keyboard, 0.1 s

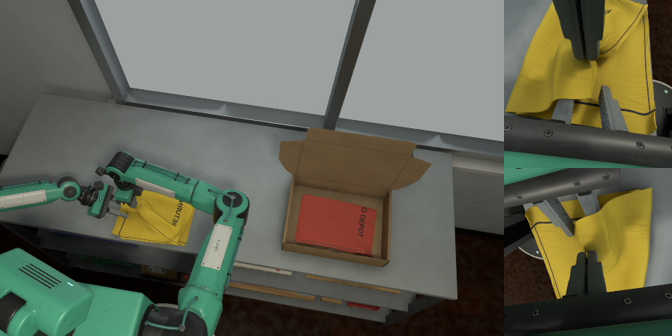R -409 1382 566, -4 98 -19, 16 20 97, 2. L -444 1428 560, 76 64 -11, -15 1 -99, 29. Base. Camera 1457, 0 89 45, 100 0 0

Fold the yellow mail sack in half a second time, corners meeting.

R> x2 L> x29
